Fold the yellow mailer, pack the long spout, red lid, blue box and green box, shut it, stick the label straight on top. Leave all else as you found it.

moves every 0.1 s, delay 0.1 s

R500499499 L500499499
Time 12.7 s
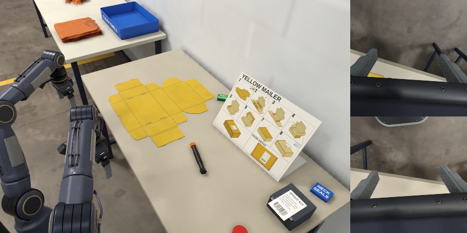C542 R433696397500600500430500571110e444647320 L376705495500600500429500571110e350655421

R500498499 L500497499
R500494499e500495500 L500494499e500495500
R500489498e500489500 L500488498e500488500
R500483498e500482499 L500483498e500482499
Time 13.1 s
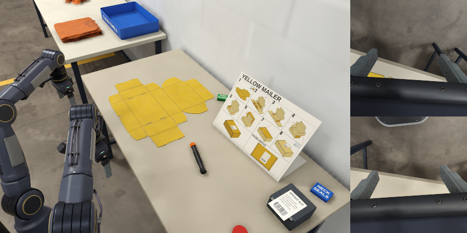C542 R433694397500600500430500571110e444645321 L376703495500600500429500571110e350653421

R500479498e500479500 L500478498e500479500
R500474499e500478501 L500474499e500478501
R500471499e500477501 L500470499e501478501
R500474499e500478501 L500473499e501478501
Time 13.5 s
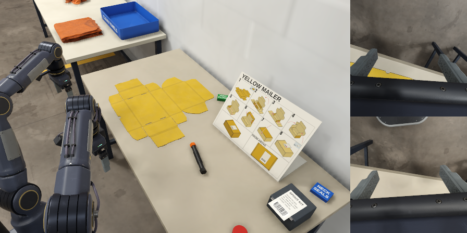C542 R433685397500600500430500571110e444639320 L376694495500600500429500571110e350647421

R500478498e500478500 L500477499e500478500
R500478499e500478500 L500478499e500478500
R500477499e500478500 L500477498e500478500
R500477499e500478500 L500476498e500478500
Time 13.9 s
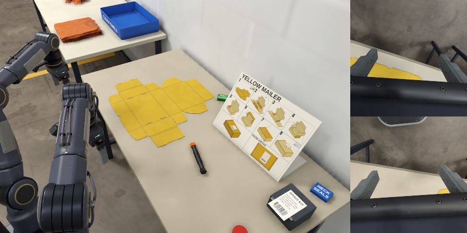C542 R433676397500600500430500571110e444629321 L376684495500600500429500571110e350638422

R500479498e500478500 L500478498e500478500
R500477498e500477500 L500476499e500477500
R500477498e500477500 L500476499e500478500
R500476499e500477500 L500476499e500478500
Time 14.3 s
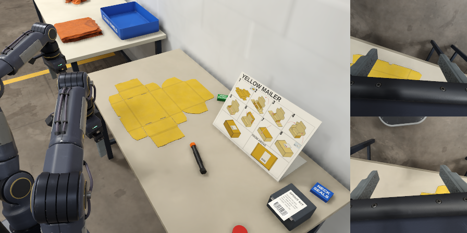C542 R433665397500600500430500571110e444618321 L376674495500600500429500571110e350626421

R500477499e500478500 L500477499e500478500
R500477498e500478500 L500477498e500478500
R500479498e500479500 L500478498e500479500
R500479498e500479500 L500478498e500479500
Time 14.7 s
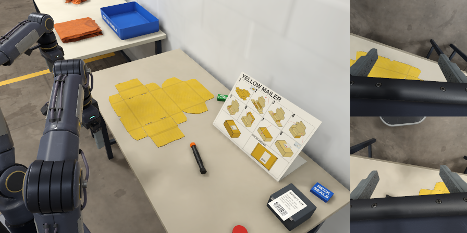C542 R433656397500600500430500571110e444609321 L376665495500600500429500571110e350617421

R500479499e500479500 L500478499e500479500
R500478499e500478500 L500478499e500478500
R500477498e500477500 L500477499e500477500
R500479498e500477499 L500478498e500477500
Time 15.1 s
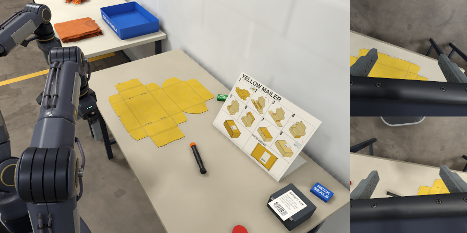C542 R433648397500600500430500571110e444600321 L376656495500600500429500571110e350608422

R500483498e501477499 L500482498e500477499
R500488499e501484500 L500488498e500483499
Re500492500 L500493498
hold
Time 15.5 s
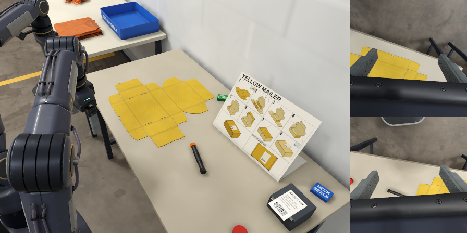C542 R433643397500600500430500571110e444593321 L376651495500600500429500571110e350601421

R500499498 L500498499
hold
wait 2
B501503499
B503509497
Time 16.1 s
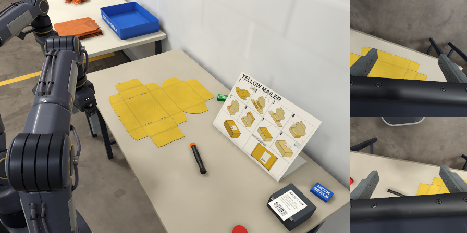C542 R433643397500600500430500571110e444593320 L376651495500600500429500571110e350602421

B506517495
L499500500 B509525492
B511532490
B513539488
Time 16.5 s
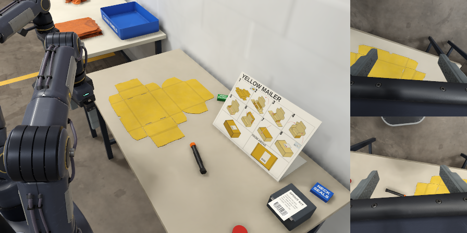C542 R431643405500600500431500572110e440593328 L375651504500600500431500572110e348602431

B516546486
B519552484
B521558482
B522561481
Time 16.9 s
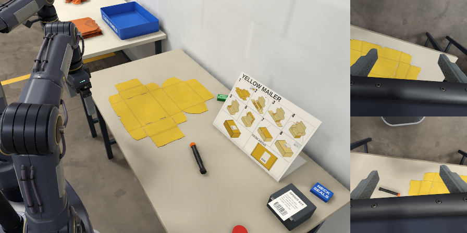C542 R424643423500600500434500575110e430593346 L373651524500600500434500575110e343602453

B523564480
B524568479
B524569478
B525570478
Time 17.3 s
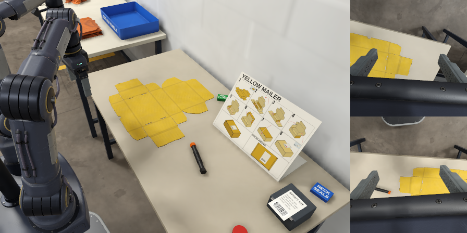C542 R417643448500600500439500579110e418593370 L372651551500600500439500579110e338602482

B525570478
B525570478
B525568478
B524567479
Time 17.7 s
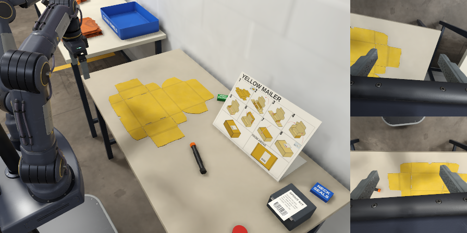C542 R411643473500600500444500583110e408593395 L373651579500600500444500583110e334602512

B522563480
B521558482
B519553484
B517549485
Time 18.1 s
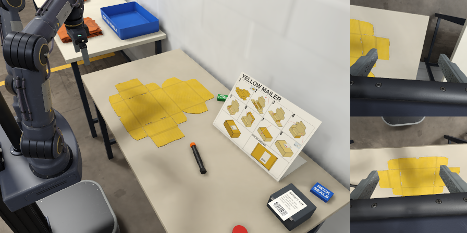C542 R408643495500600500449500586110e400593417 L375651603500600500448500586110e332601538

B515542486
B512534489
B510528491
B507520494
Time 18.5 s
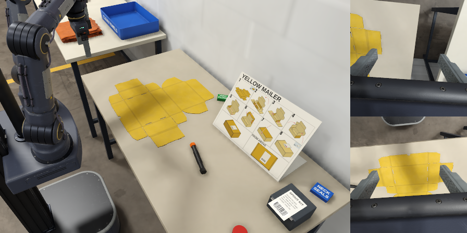C542 R406643508500600500452500587110e396593431 L377651618500600500451500587110e332601554

B504513496
hold
hold
hold
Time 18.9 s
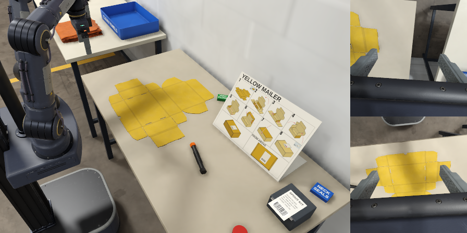C542 R406643511500600500452500588110e395593434 L378651620500600500452500588110e332601557

hold
hold
hold
hold
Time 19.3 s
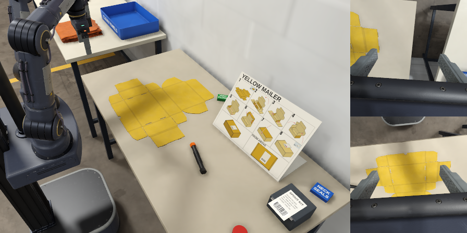C542 R406643511500600500452500588110e395593434 L378651621500600500452500588110e332602557

R516513496500500500460 L514514493500500500460
R533527494500500500460 L529529488500500500460
R544535493500500500460 L539537485500500500460
R542534493 L538535485
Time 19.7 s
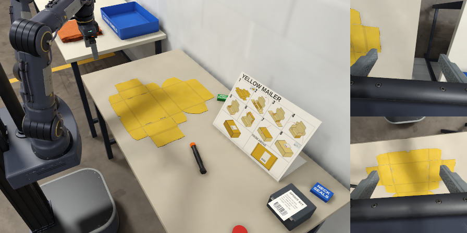C542 R417652510500600499452500588110e397594434 L387661617499600500452500588096e336602559

R541534493 L536535486500500499460
R541533493501499499460 L535536486500500500460
R542533493501499499460 L536536485500500500460
R542533493500500500460 L537536485501499500460
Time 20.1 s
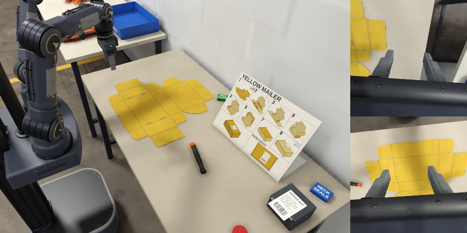C542 R434666508500600500451500587053e403595437 L403676612499600499452500587039e344605562

R541533494500500500460 L536535486501499499461
R542534493500500500461 L537537486
R541533493 L536536486
R542534493 L536536486
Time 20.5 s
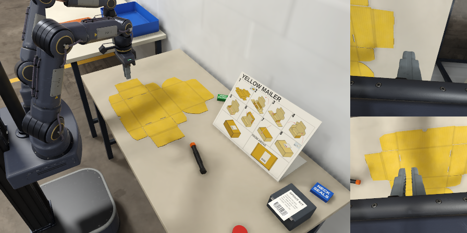C542 R449678506499600499451500587003e408598441 L416690607499600500451500587000e352609564

R541534494501500499500 L536535486
R541534494 L537536486
R541533494 L537535486
R541533494 L535535486
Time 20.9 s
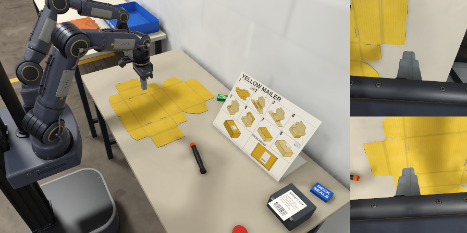C542 R468694503500600500451500587000e420605449 L433707602499600500451500587000e369619567

R542534493 L536537486
R541533494500499499500 L536536486
R541533494 L536536486500499499500
R541533494 L534533487
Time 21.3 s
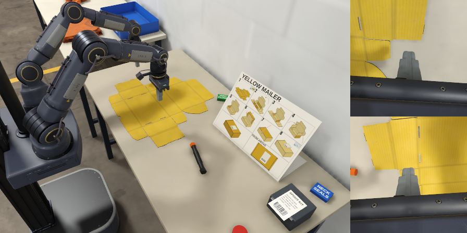C542 R486708501500600500450500587000e432615455 L448722596500600500450500587000e383631567

R541533494 L521521492
R540533494
R541534494 L500499499
R538531494
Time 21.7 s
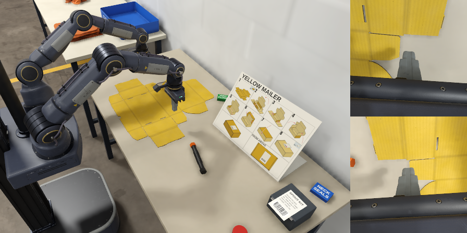C542 R503722499500600500450500587000e444630459 L454728594500600500450500587000e388636567

R524520496
R509507498
hold
hold
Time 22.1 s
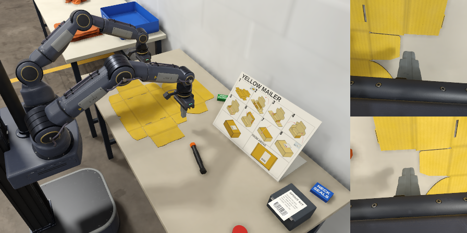C542 R510728498500600500450500587000e448637460 L454728594500600500450500587000e388636567

hold
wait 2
R498498500
hold
hold
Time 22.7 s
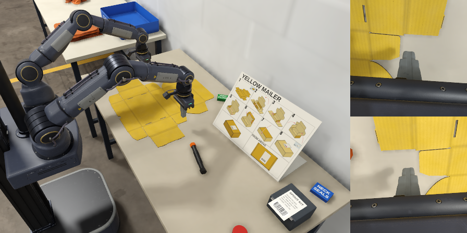C542 R510728498500600500450500587000e448637460 L454728594500600500450500587000e388636567

hold
R501518502 L503517500
R502535505 L506534501500501500500
R503542506 L507542502
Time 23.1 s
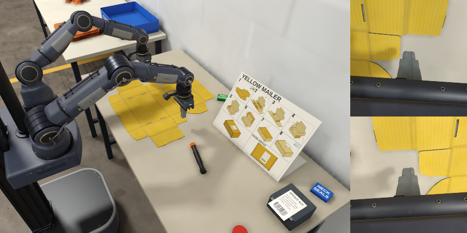C542 R510735499500600500450500587000e450642461 L455734594500600500450500587000e390641567

R502532504 L506533502
R500524501 L502525500
R499519500 L500518499
R499511500 L499511499
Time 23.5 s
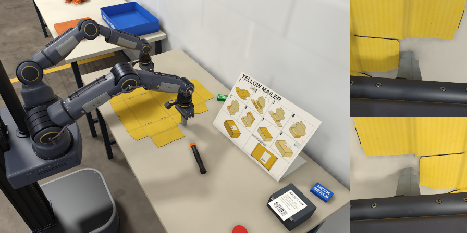C542 R511745500500600500450500587000e452649464 L457745595500600500451500587000e394649568

hold
hold
R495502505 L501502492
R491498509501500501500 L502498486499500500500
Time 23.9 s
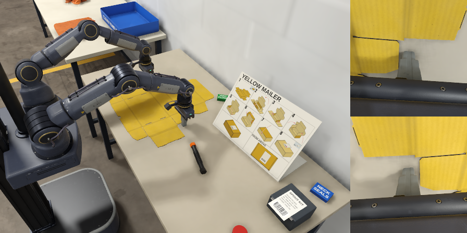C542 R511745500501600499450501587000e452649464 L457745595500600501451500587000e394649568

R490492510507500504500 L503492485494500497500
R494485505512500507500 L501485492489500493500
R494479506516500508500 L502479492485500491500
R493478510516500509500 L504478489484500491500
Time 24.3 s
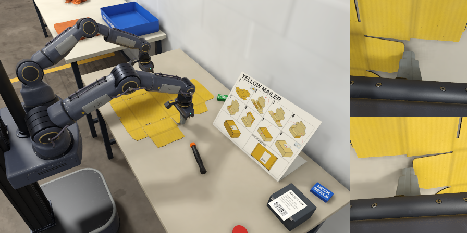C542 R509742502494599510451489586000e453647460 L458742592505599491451511586000e391647570

R491478513516500509500 L507478485483500491500
R491481513515500509500 L507480485484500491500
R499492499511500506500 L499492500489500494500
R508508483506500504500 L490508516494500497500
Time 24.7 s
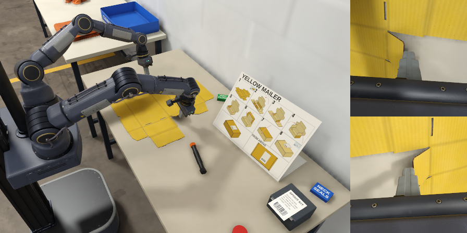C542 R507734506483594529454466582000e455646452 L460734588517594471453534582000e385646576

R508523483 L489523517
R502531494 L496531505
R496522504 L502523494
R494507508 L504507490
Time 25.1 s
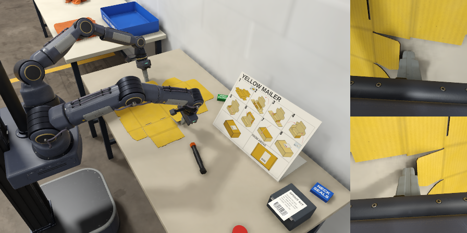C542 R509745502481593532455463581000e459654448 L457745592518593467454537580000e384654581

R493489511 L506489488
R492481512 L506481487
R489474518 L509475481
R484475525 L513475474
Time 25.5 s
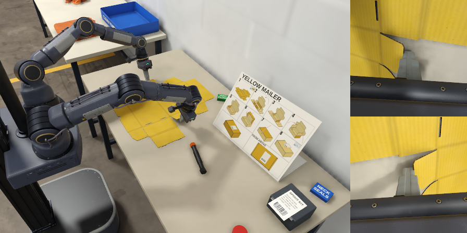C542 R507739505482593532454463581000e458651449 L459740589518593468454537581000e384651579

R481480532 L518480467
R479486535 L520486463
R477498537 L520498461
R477510536 L519509462
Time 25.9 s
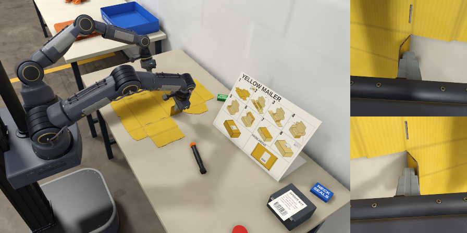C542 R499733520481593532454463581000e453645457 L468733574518593468454537581000e389645572

R481521530 L516521469
R486526524 L513526475
R492520515 L508521485
R496509505500500499500 L502509494501500500500
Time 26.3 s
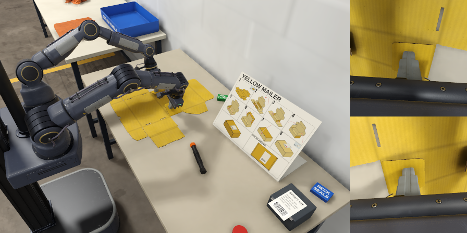C542 R493742531481593532455463581000e452651464 L474742564518593468454537581000e395651567

R504488490496500497500 L494488509505500502500
R512472475491500495500 L486472523509500505500
R519465464489500493500 L480464535512500506500
R520471459488500493500 L475470537512500507500e489479500
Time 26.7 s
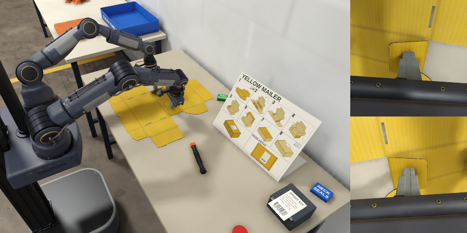C542 R497734523487596523453474584000e450644463 L469734571513597478452526584000e393644566

R515481454489500494500 L468481536511501506500
R509490449490499495500 L460491534509500505500
R502499446493499496500 L455499529507500504500
R498503446495500497500 L453502526505500503500
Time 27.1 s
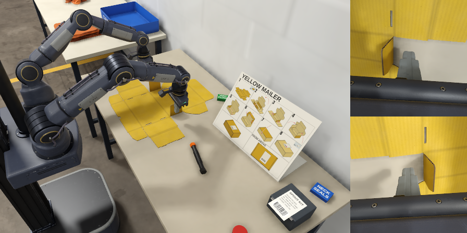C542 R502729503495599510451489586000e448634457 L454729585506599491451511586000e385634568

R495505447495500497500 L452505524504500503500
R495505446495500497500 L451505524504500503500
R495505447495500497500 L451505523505500503500
R495508446495501498500 L452507522506500503500
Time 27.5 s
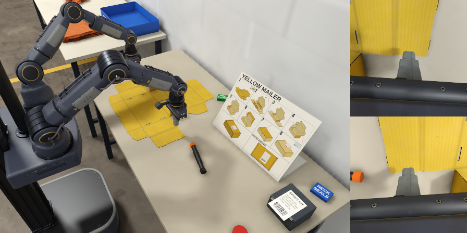C542 R500732481499600503450496587000e446626447 L435732595502600497451504587000e375627571

R492519456 L459519516
R491530467498500499500 L468530509
R493531483 L481532503
R495524494 L492524499
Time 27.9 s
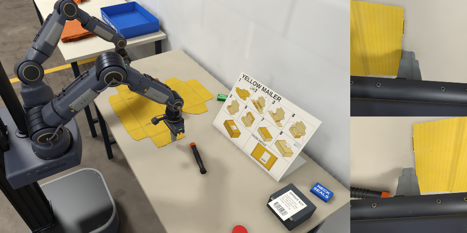C542 R497742467500600500451500587000e447627443 L421742600500600500451500587000e371628575

R495512504 L501512494
R494504509 L505503490
R495492508 L505492491
R496484505 L502484494
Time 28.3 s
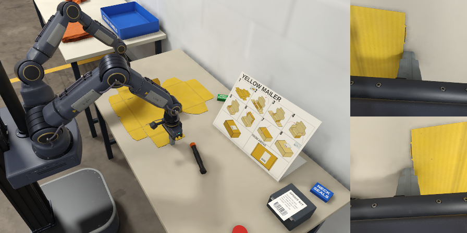C542 R496745469500600500451501587000e448629445 L422745598500600500451500587000e373629574

R495478506 L503478493
R494477509 L504477490
R492477512 L507477487
R491477516 L509477484
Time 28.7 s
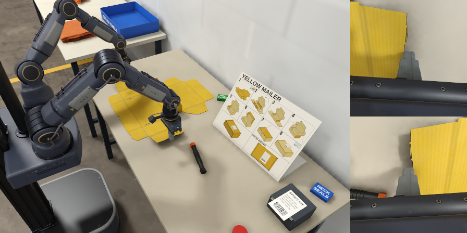C542 R495737470501600499451501587000e445624445 L423737596500600501450499587000e372625572

R489480519 L510480480
R488482517 L508482481
R492486499 L495486494
R494490478 L478490506
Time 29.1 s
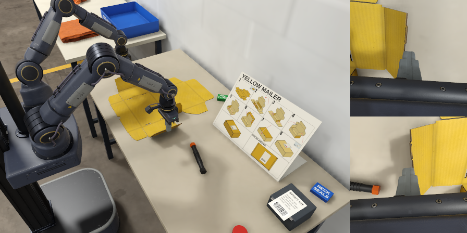C542 R491729476501600499451501587000e440619446 L426729590500600501450499587000e371620568

R479494472 L465494496
R459498480 L462498475
R447501486 L461501461
R449501488 L464501463
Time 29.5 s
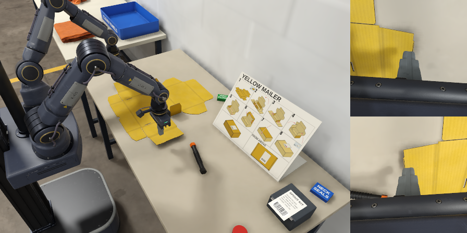C542 R480727467501600500450500587000e435613439 L413727585500600500451500587000e362614566

R468501493 L477501476
R488500497 L491500491
R499500500500500501500
hold
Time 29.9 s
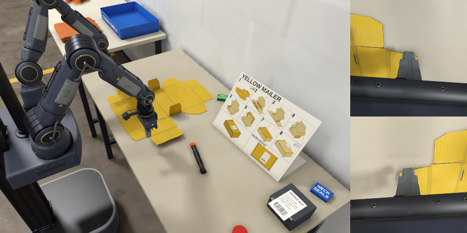C542 R470728464500600500450500587000e429608437 L405728577500600500451500587000e357609562

R497501501 L499501497
R488510508 L502510484
R479521516 L505520472
R478531518 L506531470
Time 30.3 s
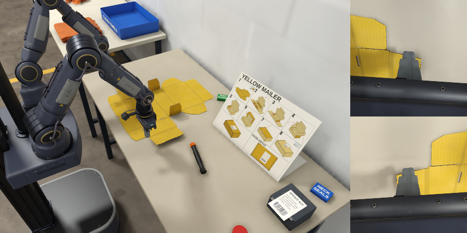C542 R465732468500600500450500587000e430609440 L406732572500600500451500587000e361610561

R484535513 L504535478
R491530506 L501531488
R496521503 L501521494
R496510505 L503510493
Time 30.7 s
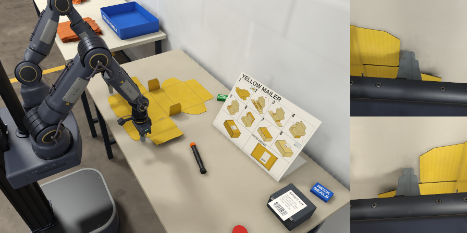C542 R461743471500600500450500587000e434614448 L408743566500600500451500587000e371615561

R493503510501500500500 L505503489499500499500
R494494509506500503500 L504494490494500497500
R496487505512500506500 L502487494489500494500
R496481507516500508500 L504481493485500491500
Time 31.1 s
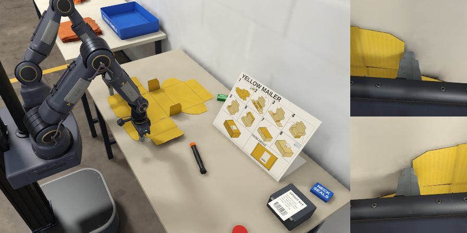C542 R460744474497600504451495587000e436616448 L409744563502600495450505587000e372616562

R494478509516500509500 L505478490484501491500
R492477513516500509500 L507477486484501491500
R492480513515499509500 L507480486485501491500
R500493499511499506500 L499493501489500493500
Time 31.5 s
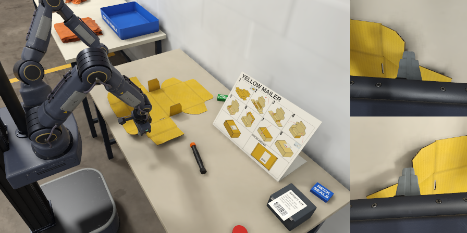C542 R458734477485595527453469583000e438615426 L411734560515595473453531583000e354617574

R509508483506500503500 L490508516
R509524482 L490524517498500499500
R502531493501500501500 L496531506
R497524504 L502524495
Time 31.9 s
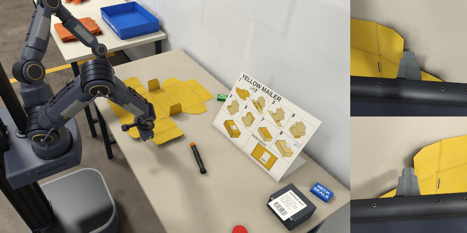C542 R460740473482593532454463581000e442619420 L408740564518593468454537581000e351621579

R495507509 L504507491
R493490510 L505490489
R491481512 L506481487
R489475518 L509475481
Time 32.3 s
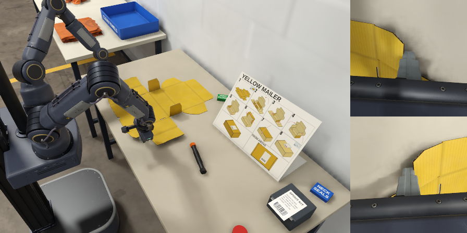C542 R459741476482593532454463581000e443621423 L411741561518593468454536581000e354622579

R485475525 L512475474e501487487
R482481531 L517481468e507491487
R479487534 L519487464e515493486
R478498536 L521499462e525499486
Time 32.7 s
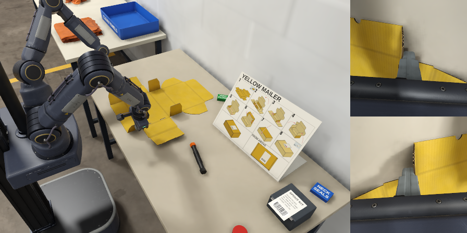C542 R453733486481593532454463581000e439616427 L416734551518593468454537581000e355618575

R479509536 L520510463e532506489
R481521531 L517521468e535513492
R486525524 L513525476e532516495
R491520514 L507520486e522514498
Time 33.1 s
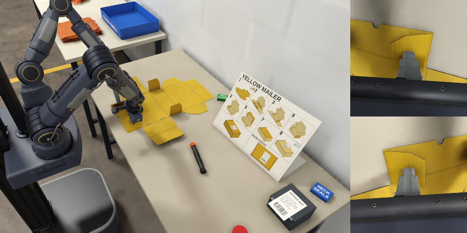C542 R445740501481593532454463581000e441620442 L424740536518593468454537581000e371622569

R496510505500500499500 L502509494e511506499
R503492492497500497500 L495492506503500501500e497490493
R510478481493500496500 L489478517507500504500e487478485
R514470474491500495500 L485470525510500505500
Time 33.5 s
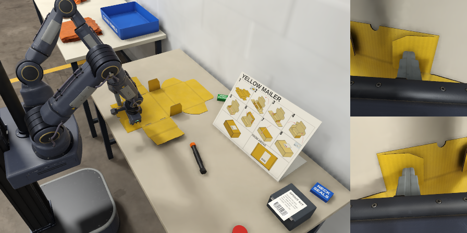C542 R446739499484595528453468582000e438617444 L423739538516595472453532582000e371619566

R515473471490500495500 L483472528510500506500
R517477468490500494500 L482477531510500506500
R518482469490500494500 L482482531510500506500
R511489479493500496500 L488489520507500504500
